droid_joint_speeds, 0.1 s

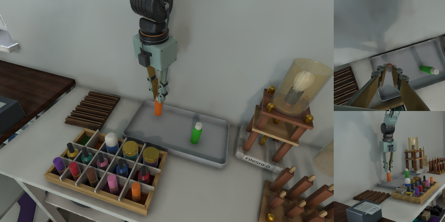R joints -12 48 90 0 33 1, 927 182 134, 16 3 -99, 18 -98 0, 22. Torso joints 76. Base. Camera 556 -288 589, 50 55 -67, 79 -61 9

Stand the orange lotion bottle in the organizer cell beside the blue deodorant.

[-0.05, -0.34, 0.50, -0.08, -0.14, 0.35, 0.92, 0.000, 0.000, 0.000, 0.00]
